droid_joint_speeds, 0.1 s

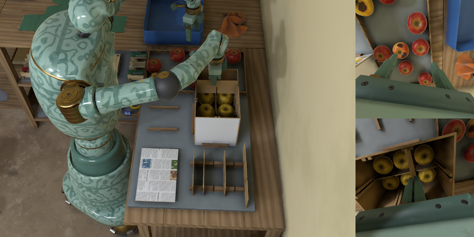R joints 110 -3 -103 59 138 -102 92, 544 42 212, 0 0 -100, -1 100 0, 2. L joints 100 68 -87 110 130 -114 57, 452 346 205, 1 -1 -100, 39 92 -1, 76. Torso joints 307. Base. Camera 483 -1120 1454, -5 61 -79, 100 5 -2

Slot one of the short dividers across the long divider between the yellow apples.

[-0.29, -0.01, -0.07, 0.01, -0.34, 0.27, -0.08, 1.00, 0.00, 0.00, 0.00, 0.00, 0.00, 0.00, 0.00, 0.31, 0.000, 0.000, 0.000, 0.00]
